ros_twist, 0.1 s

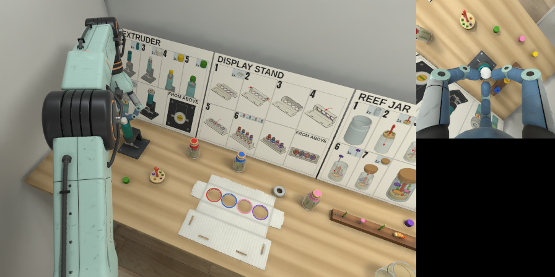R 448 290 140, -29 -21 -93, -30 95 -12, 18, tips 0 -18 132, 17 9 133, -12 7 131. Base. Camera 42 -145 755, 57 22 -79, 40 -92 4

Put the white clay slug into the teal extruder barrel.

twist: {linear: {x: 0.000, y: 0.000, z: -0.009}, angular: {x: 0.00, y: 0.00, z: 0.00}}
gripper: {position: 0.003}
thumb: {thumb_x: 0.000, thumb_y: 0.000, thumb_z: 0.000}
index: {index_x: 0.000, index_y: 0.000, index_z: 0.000}
middle: {middle_x: 0.000, middle_y: 0.000, middle_z: 0.000}
cmd_vel: {linear: {x: 0.000, y: 0.000}, angular: {z: 0.00}}
